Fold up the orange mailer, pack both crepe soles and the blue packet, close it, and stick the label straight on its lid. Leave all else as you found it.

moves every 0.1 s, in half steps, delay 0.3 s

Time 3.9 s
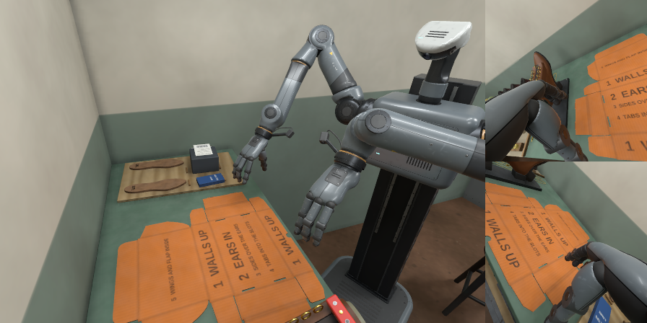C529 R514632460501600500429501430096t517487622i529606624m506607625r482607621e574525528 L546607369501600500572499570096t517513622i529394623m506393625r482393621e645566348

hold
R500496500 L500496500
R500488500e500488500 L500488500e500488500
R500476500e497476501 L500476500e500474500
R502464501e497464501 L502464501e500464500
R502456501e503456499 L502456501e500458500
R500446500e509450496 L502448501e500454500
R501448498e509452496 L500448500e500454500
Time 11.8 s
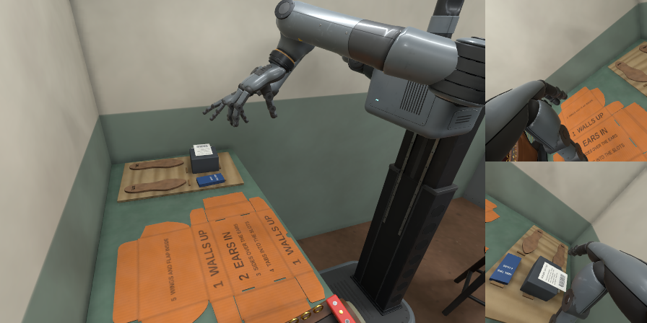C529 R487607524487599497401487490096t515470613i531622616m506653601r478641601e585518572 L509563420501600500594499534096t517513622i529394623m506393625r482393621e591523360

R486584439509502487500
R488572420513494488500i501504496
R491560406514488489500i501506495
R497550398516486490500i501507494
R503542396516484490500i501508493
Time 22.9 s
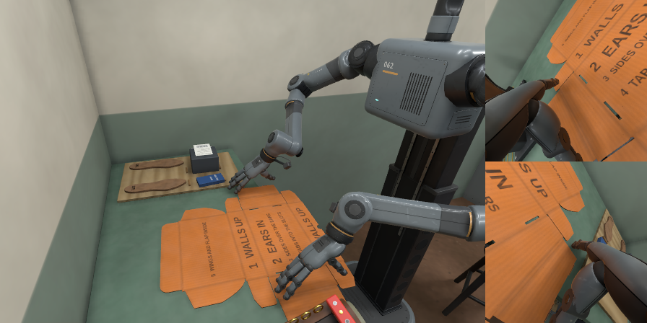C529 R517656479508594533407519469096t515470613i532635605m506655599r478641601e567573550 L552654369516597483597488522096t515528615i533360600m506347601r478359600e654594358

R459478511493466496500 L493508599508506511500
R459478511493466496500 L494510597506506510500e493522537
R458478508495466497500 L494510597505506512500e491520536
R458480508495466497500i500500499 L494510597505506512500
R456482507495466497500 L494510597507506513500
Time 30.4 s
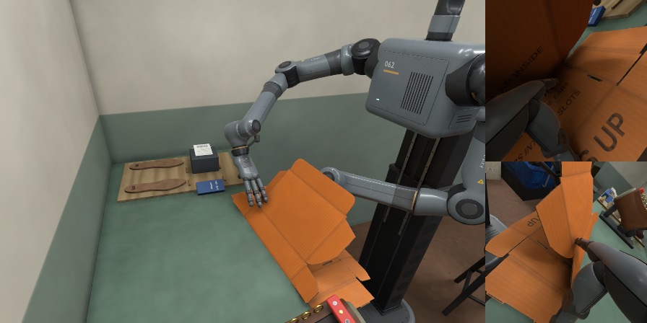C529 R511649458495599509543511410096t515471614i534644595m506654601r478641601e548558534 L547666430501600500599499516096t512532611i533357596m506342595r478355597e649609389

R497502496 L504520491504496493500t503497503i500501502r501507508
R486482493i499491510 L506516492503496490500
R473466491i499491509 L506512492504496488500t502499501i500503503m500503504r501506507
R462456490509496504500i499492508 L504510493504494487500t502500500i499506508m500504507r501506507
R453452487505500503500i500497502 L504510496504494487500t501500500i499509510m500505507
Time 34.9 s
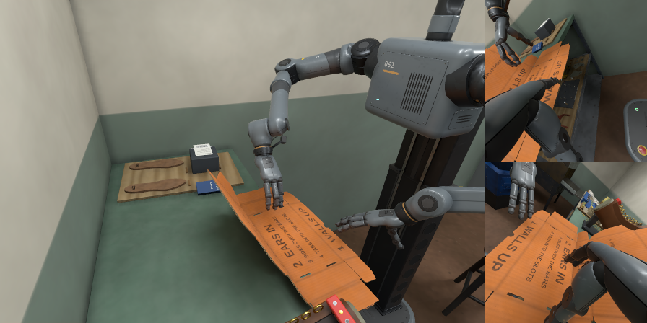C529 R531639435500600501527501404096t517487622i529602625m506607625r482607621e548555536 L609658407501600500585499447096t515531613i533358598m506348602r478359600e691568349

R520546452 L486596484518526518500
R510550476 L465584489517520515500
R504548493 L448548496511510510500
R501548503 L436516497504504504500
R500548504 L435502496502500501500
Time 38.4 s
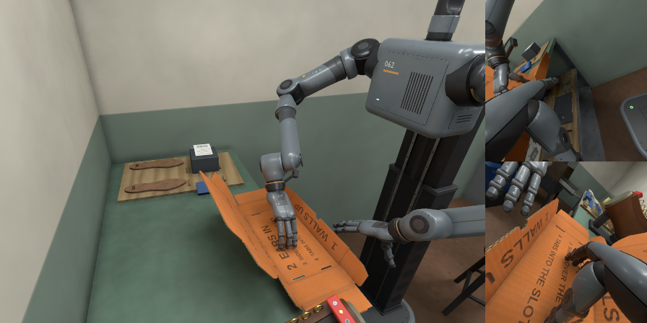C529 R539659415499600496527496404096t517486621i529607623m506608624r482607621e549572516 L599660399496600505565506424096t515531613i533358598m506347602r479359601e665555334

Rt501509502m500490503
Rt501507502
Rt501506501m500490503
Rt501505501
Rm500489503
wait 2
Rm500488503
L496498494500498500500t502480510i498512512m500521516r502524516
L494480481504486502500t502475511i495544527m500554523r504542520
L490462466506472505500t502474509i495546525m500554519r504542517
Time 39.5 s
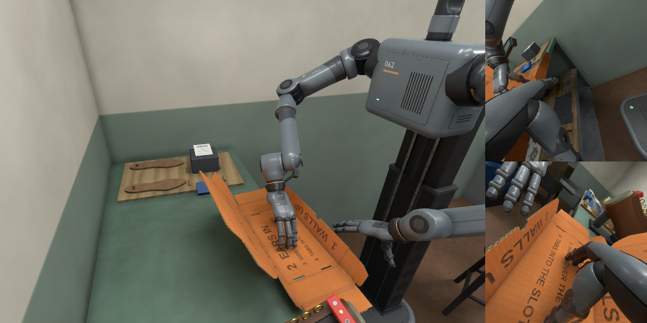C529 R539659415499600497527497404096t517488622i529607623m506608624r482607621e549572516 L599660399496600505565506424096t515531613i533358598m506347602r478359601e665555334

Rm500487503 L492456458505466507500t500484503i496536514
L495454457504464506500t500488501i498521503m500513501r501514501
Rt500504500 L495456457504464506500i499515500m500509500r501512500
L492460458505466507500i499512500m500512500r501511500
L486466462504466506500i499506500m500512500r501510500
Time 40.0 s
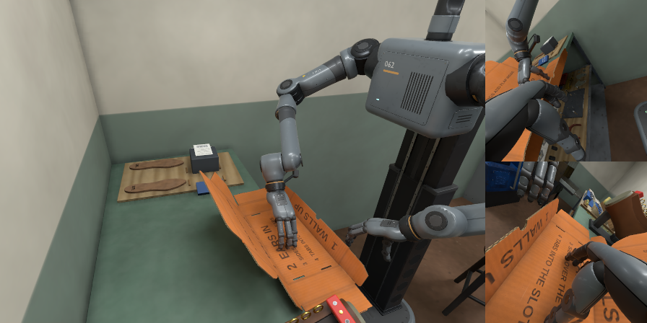C529 R539659415499600496527497404096t517488622i529607623m506608624r482607621e549572516 L598651392491599507579511440083t517503623i528405624m506403624r483404621e677552337

Rt500505501 L479474465504464506500t500499498i500503500m500505500r500505500
Rm500487503 L472486466501462507500t500493499m500504500r500503500
L466494470499464506500t500499500i500502500m500501500
L464500473500464504500t500490500i499507500m500505500r500501500
L467504477502464505500t500497500i500500501m500502500
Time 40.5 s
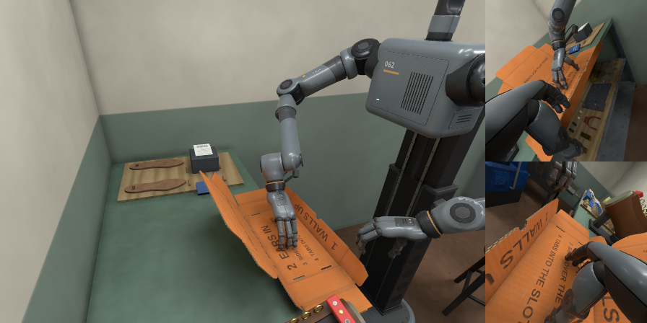C529 R539659415499600496527497404096t517488621i529607623m506608624r482607621e549572516 L595642382483598506593518469062t517496624i527418624m506416624r484418621e695552346

L468512479501464507500t500496500i500498500m500501500
L468524479499466506500t500499500
L471546481500476504500
L474560485501484503500
L465534485502490501500
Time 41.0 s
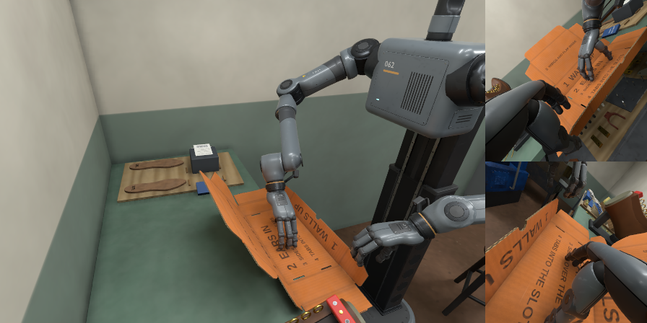C529 R539659415499600496527497404096t517488621i529607623m506607625r482607621e549572516 L586643376476597500597524503052t517489624i527420625m506419624r484419621e703570361

L453500483505494498500
Rm500487502 L446484482512492495500e452502449
L445482486517488493500e449500450
L446484495522488496500
L448486505525488499500
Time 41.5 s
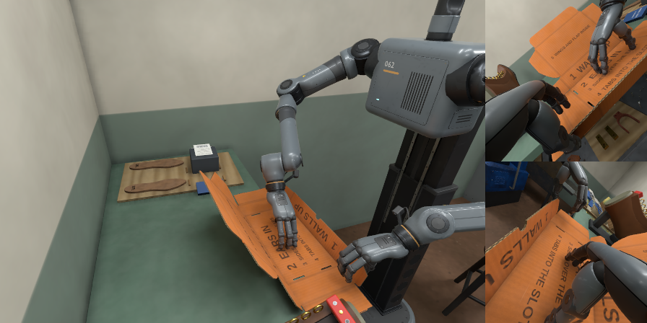C529 R539659415499600496527497404096t517488621i529607623m506607625r482607621e549572516 L576650372476597500596524516053t517488624i527419624m506419624r484419621e697584369

L451494513527486500500t500498499
L453502519527488500500
L458510526526490502500
L462514530526492502500
L472518538520498501500
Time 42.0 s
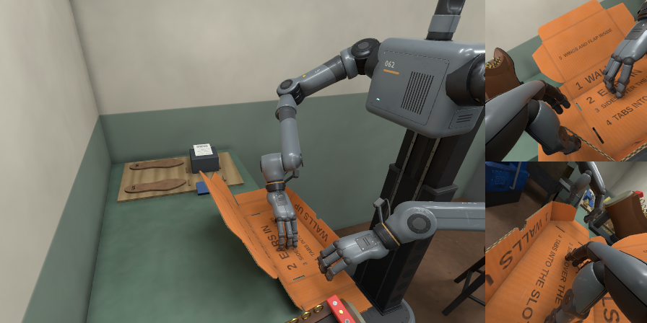C529 R539659414499600496527497404096t517488621i529607623m506607624r482607621e549572516 L562647374477595521593515533053t516488623i527419624m506419624r484419621e683588361

L482522540514500498500
Rm500488503 L490524542510500498500t501499501
L495522538504500497500
L497516523t501500501
L496504503
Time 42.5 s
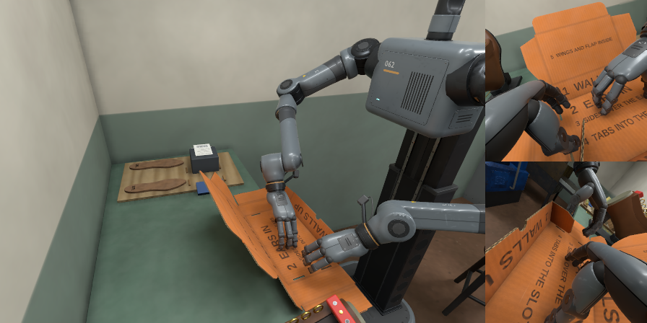C529 R539659414499600497527497404096t517488621i529607623m506607624r482607621e549572516 L556650384476590536592509538051t516487623i527419624m506419624r484419621e678593364

L498494481499500502500
L498486463t500501500
L502482456495500502500t500502500
L505482458490500502500
L514484462486500497500
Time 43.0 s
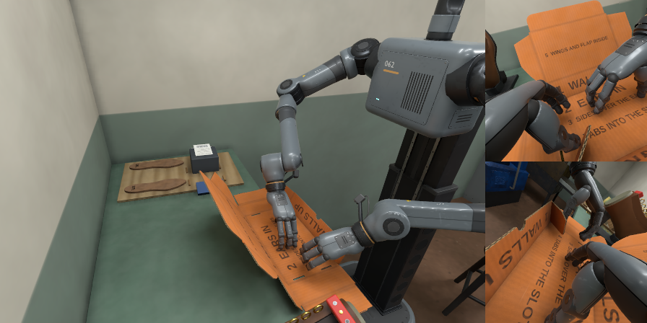C529 R539659414499600497527497404096t517488621i529607623m506607625r482607621e549571516 L556651386476590536592509538050t517486624i527419624m506419624r484419621e677595367

L517486466485500495500
L511494479491500496500
L502500492496500498500
hold
hold
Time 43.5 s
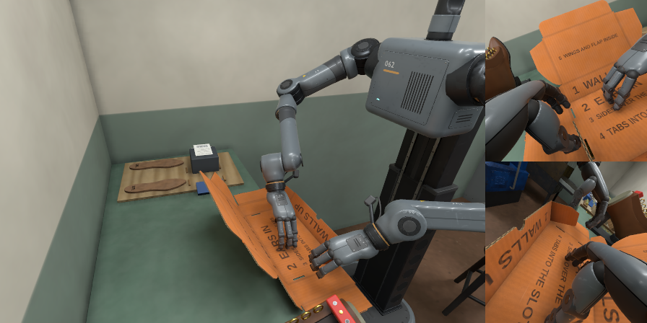C529 R539659414499600497527497404096t517488621i529607623m506607625r482607621e549571516 L560647375477594526592512537052t517488624i527419624m506419624r484419621e680590362

hold
hold
L495504497
hold
hold
Rt501505501
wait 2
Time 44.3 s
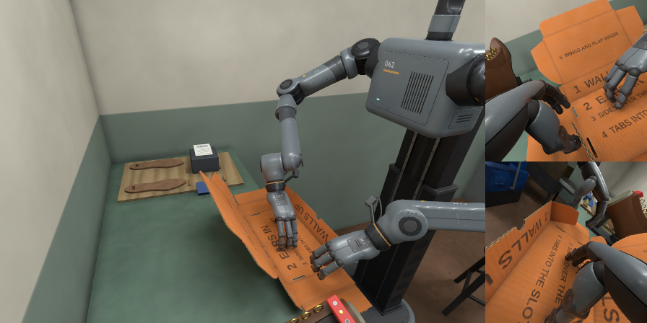C529 R539659414499600497527497404096t517488621i529607623m506607625r482607621e549571516 L560647375478594525592512537052t517488624i527419624m506419624r484419621e681590362

hold
L512498486494504490500
L521494472489506481500e495460453
L496484458491500473500
L464476446496492467500
L448470443498490463500
Rm500488502 L445470444498490463500
L443472444500490464500
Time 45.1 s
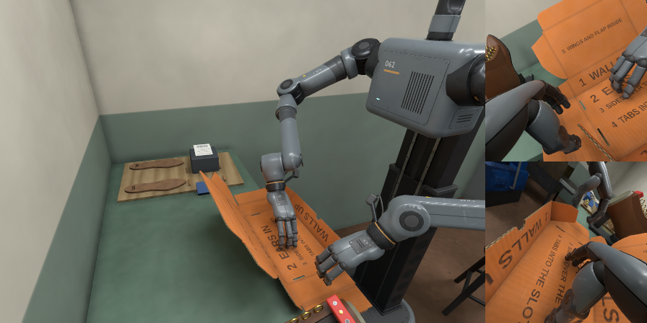C529 R539659414499600496527497404096t517488621i529607623m506607625r482607621e549572516 L560643366496598520593497537052t517488624i527419624m506419624r484419621e673583351

L435476447500492464500
L420486455503494463500
L411500464505494464500
L425526476503496472500
L454550486502498483500
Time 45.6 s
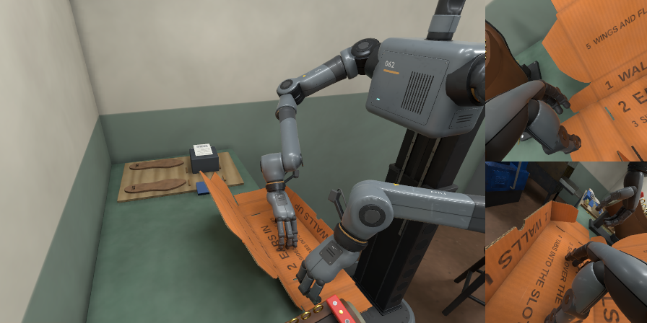C529 R539659414499600497527497404096t517488621i529607623m506607624r482607621e549571516 L545637352528594521583465543052t517488624i527419624m506419624r484419621e642578345

L491556496499498493500
L518548504
Rm500488503 L536526513502502501500
L544502520509504500500
Rt500505501 L545490522513506502500
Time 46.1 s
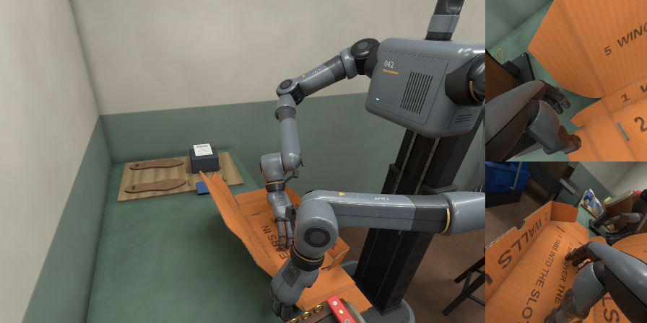C529 R539659414499600497527497404096t517488621i529607623m506607624r482607621e549571516 L537647350542588524576452544052t517488624i527419624m506419624r484419621e625579351

L540490527514506503500i500501500
L532490534515504505500
L524494541518502509500e545502491
L514500547518496513500
L508506551517490515500i500502501
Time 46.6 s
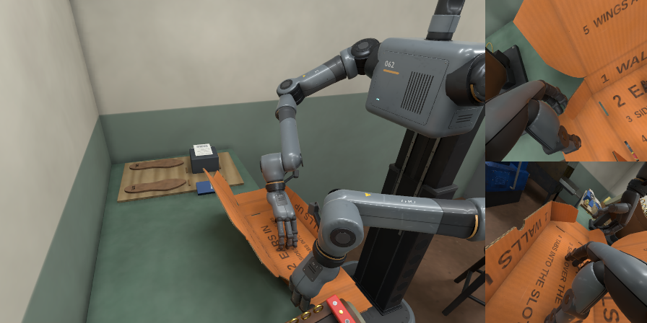C529 R539659414499600497527497404096t517488621i529607623m506607624r482607621e549571516 L548645357541586530579450537053t517488624i527418624m506419624r484419621e636581348

L503512553515490519500
L498520553512492521500
L488522550508494520500i500501500
L478524543504496515500
L469524536500498509500
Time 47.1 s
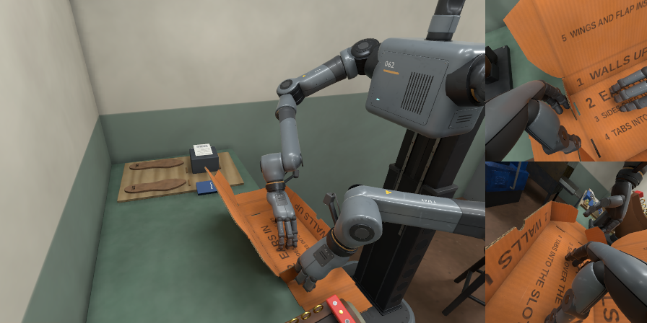C529 R539659414499600497527497404096t517488621i529607623m506607624r482607621e549572516 L551646372523586545585459535052t517488624i527420625m506419624r484419621e650586349

L468524529i500499499
L477514515
L493504501i500498499
L512494486i500498500
L524486474501500498500
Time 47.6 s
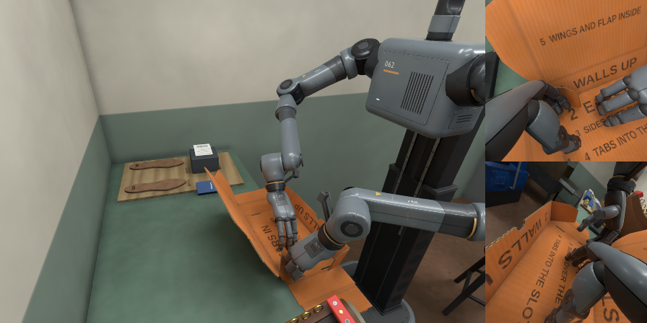C529 R539659414499600497527497404096t517488621i529607623m506607625r482607621e549572516 L544651382515587547587466536051t517488624i527421624m506419624r484419621e648591355

L524482465501502494500
L518482460501502489500
L509484455498504486500
L500486451494504486500
L496486446487506489500
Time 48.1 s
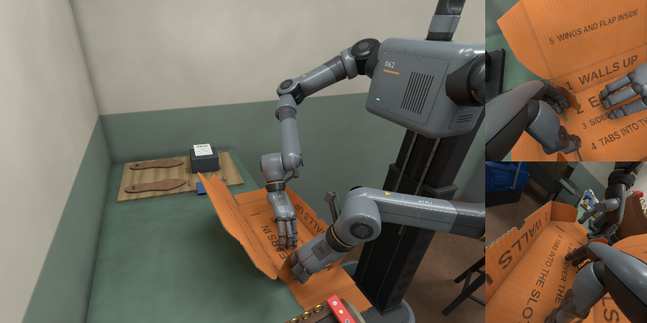C529 R539659414499600497527497404096t517488621i529607623m506607625r482607621e549572516 L550648376518587547586463535052t517488624i527419624m506419624r484419621e651588352

L494488450485506495500
L494494468490504497500
hold
L496502498
hold
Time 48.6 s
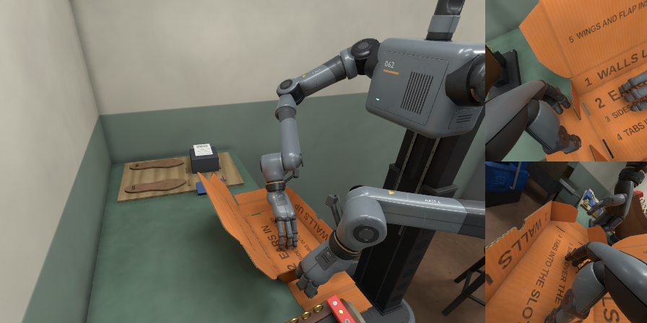C529 R539659414499600497527497404096t517488621i529607623m506607625r482607621e549572516 L550643363527588538584459535052t517488624i527419624m506419624r484419621e648582347

hold
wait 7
L529496501496514507500t500502500i500498500m500497500r500498500
L560488501494528513500t500508500i501492500m500492500r499492500
L571488497493534514500t500513500i501487500m500487500r499487500
L564494492495534515500t500517500i502484500m500483500r499486500
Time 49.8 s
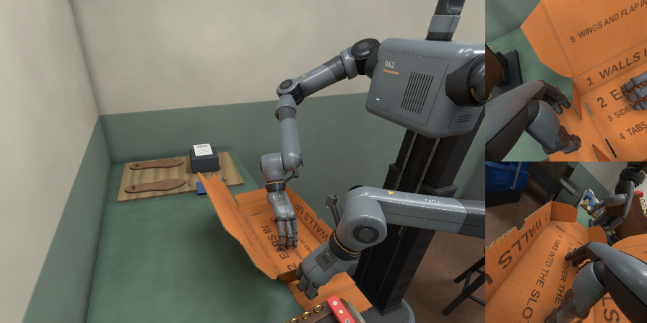C529 R539659414500600497527497404096t517488621i529607623m506607625r482607621e549572516 L553643363527590535587461532053t517488624i527418624m506419624r484418621e651581346

L552500486496532513500t500517498i501486500m500482500r498482500
L542502483494532513500t500513498i501491500m500486500r499487500
L539502479494534513500i500495500r499491500
L538502477496532513500i500496499
L537504476495532515500
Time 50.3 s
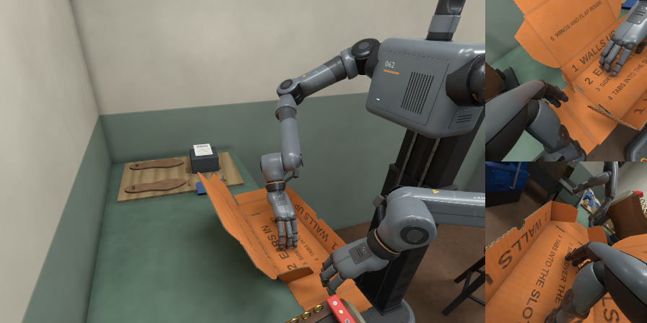C529 R539659414499600497527497404096t517488621i529607623m506607625r482607621e549572516 L570641360523595521597476505096t517509623i529398625m506396625r482396622e670572342

L536504478493532514500e530450490
L534504477494532513500
L533504474494534513500
L533504474493534514500
L532506476495532515500
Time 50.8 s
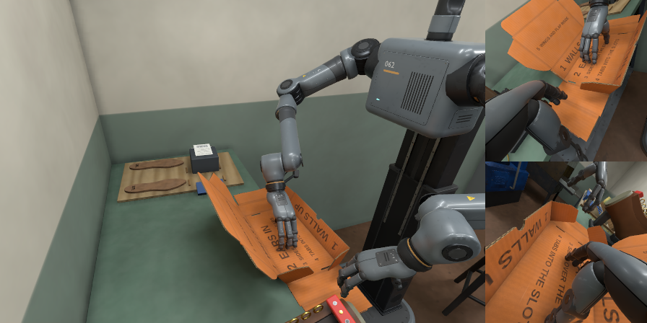C529 R539659414499600497527497404096t517489621i529607623m506607625r482607621e549572516 L581641354513599509596489475096t517513622i529394623m506393625r482393621e679559340

L537516480499528520500
Rt501504501 L539524488504524524500
L541534498511520528500
R505530512 L540542505515514528500
L539548511519508530500
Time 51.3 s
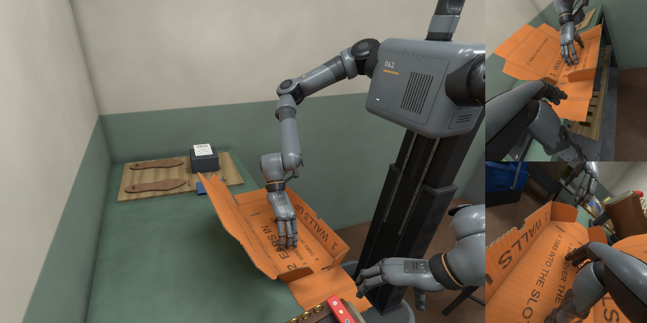C529 R539659414499600497527497404096t517488621i529607623m506607625r482607621e549572516 L590643349499600504587503451096t517513622i529394623m506393625r482393621e684550340

L537550516521506530500
L535550520521504529500
Rm500489502 L535550520521504529500
L532550521520504528500
L530550520520504528500
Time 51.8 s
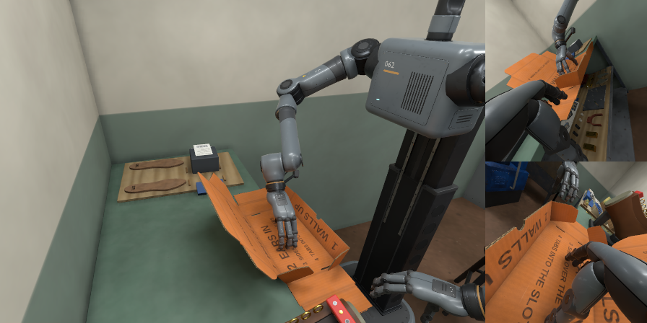C529 R539659414499600496527497404096t517488621i529607623m506607625r482607621e549572516 L600654352472593521577536447096t517513622i529394623m506393625r482393621e697568354

L525550521521502529500
Rm500489503 L518554522520498528500
L501558521516488526500
L483560521513478522500
L472562520511474519500
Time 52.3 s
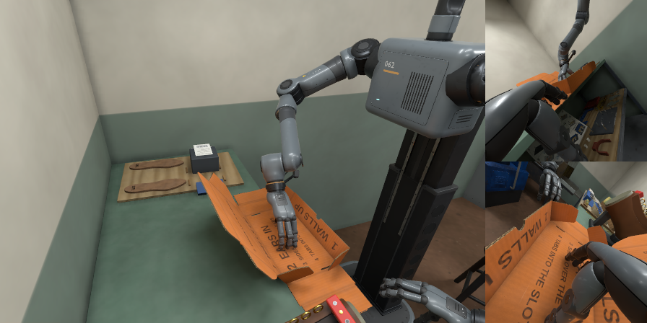C529 R539659414499600497527497404096t517488621i529607623m506607624r482607621e549572516 L608668360445574540560568457096t517513622i529394623m506393625r482393621e692590371

L466556514510474516500
L450534502508480511500
L439510487e452512489
L445482479500502500500e481498479
L458458477499510497500e508490479
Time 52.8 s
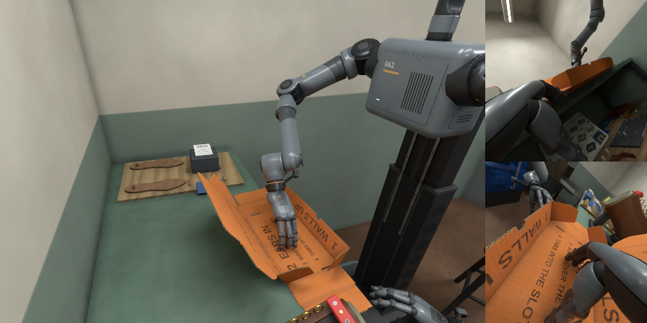C529 R539659414499600497527497404096t517489621i529607623m506607625r482607621e549572516 L602681364426558534553581476096t517513622i529394623m506393625r482393621e678601379

L470442480499520497500e520482474
Rm500489502 L475432483497528496500e517476462
L470436483496532494500
L464444482497534492500
L461452485494534490500m500499499
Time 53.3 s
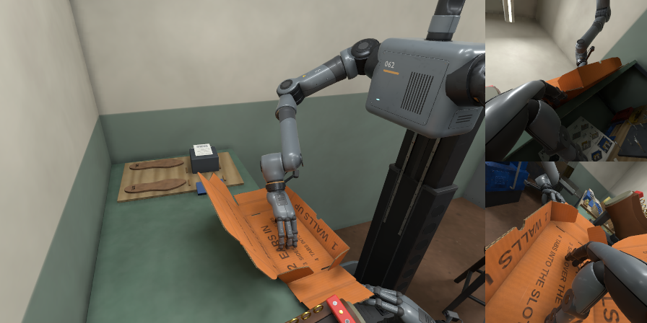C529 R539659415499600497527497404096t517489621i529607623m506607625r482607621e549572516 L590671360429558540551581471096t517513622i529394623m506394625r482393622e674600374

L458452490490532488500m500499499
L460452504489528490500i500497499
L462454519489528490500
L466464528485524486500i500496498
L469472531479518485500e504474470
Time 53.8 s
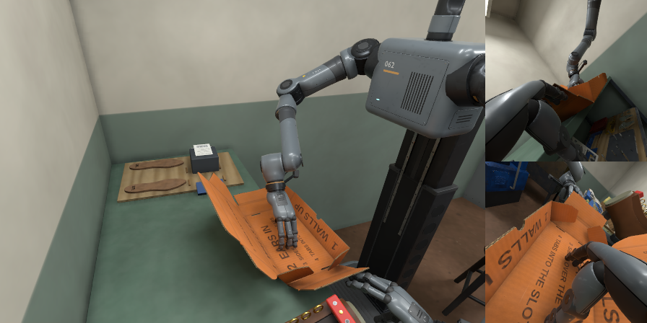C529 R539659414499600497527497404096t517488621i529607623m506607624r482607621e549572516 L581657357450567555545574451096t517513622i529396624m506393624r482393622e670594361

L476480530477514484500i500496499
L479486529477510484500
L481494529478506487500
L482500527481504488500i500497499
L483504525485502490500
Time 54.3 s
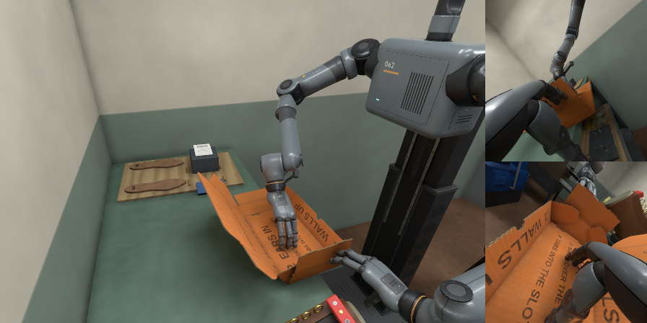C529 R539659414499600497527497404096t517488621i529607623m506607624r482607621e549572516 L574648365472583548543555429096t517513622i529393623m506393624r482393622e669586352

L486506524486500493500
Rm500490503 L487506522487498494500i500501500
L489506521490498493500i500503501
L490508515
L495506502496500498500i500504502
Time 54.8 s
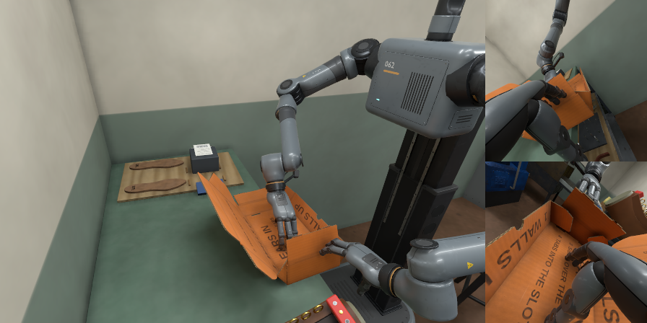C529 R539659414499600497527497404096t517488621i529607623m506607624r482607621e549572516 L571648371479591536546542421096t517513622i529390622m506393624r482393622e669584350

L504496479491500496500i500504502
L514486458487500494500i499505502e511468479
L520482443487500491500
L521484437487500491500
L522494433488500492500
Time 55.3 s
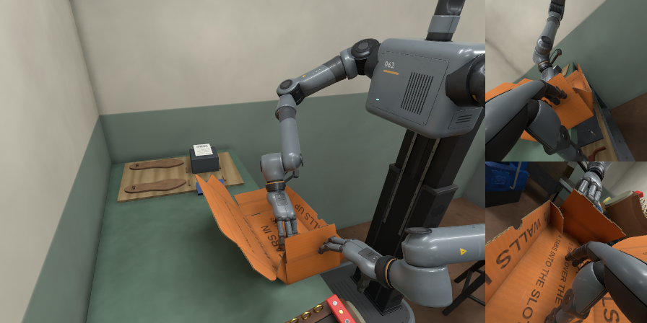C529 R539659415499600497527497404096t517489621i529607623m506607625r482607621e549572516 L572647371483594530547535419096t517513622i529393623m506393624r482393622e669582349

L523504431490500493500i500497499m500500501
Rt501504501 L525510432493500496500
L522514437495500497500
L513512462
L502506487
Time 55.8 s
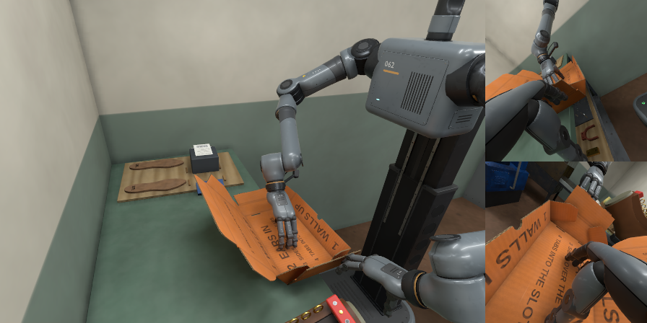C529 R539659415499600497527497404096t517489621i529607623m506607625r482607621e549572516 L580645351489597520549523416096t517513622i529395624m506393625r482393622e672574344

hold
L494502499
hold
hold
L498502499
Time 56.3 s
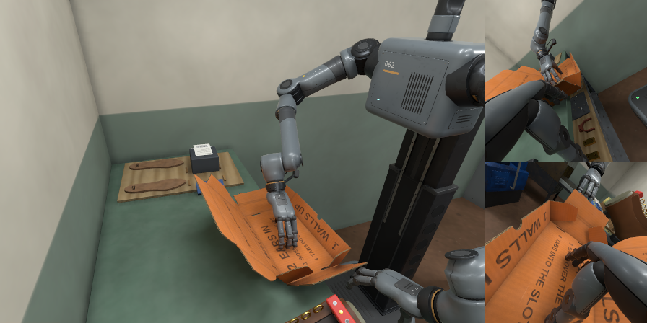C529 R539659415499600497527497404096t517489621i529607623m506607625r482607621e549572516 L582647346490598519549521416096t517513622i529394624m506393625r482393622e672573344

Rm500490502
hold
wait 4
R503484513506504496500t501507503i500499501m500491502r500498500 L485458495492500494500
R499438515504510497500t500515503i499493502m500491501r501492500 L473414491483500489500e497442470
R493404519498518499500t499517501i499489501m500492499r501487500 L465400503479498487500
